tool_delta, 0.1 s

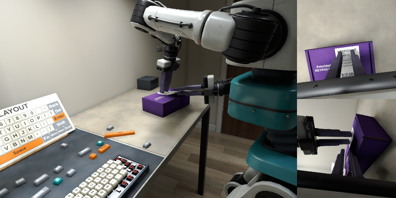R 141 275 876, -95 11 30, 11 99 -3, 13. L 72 282 936, -15 98 15, 70 0 72, 26. Base. Camera 367, -1 33 94, 100 4 0

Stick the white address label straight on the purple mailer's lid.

R495501491 L499499504500500500500 B500500500
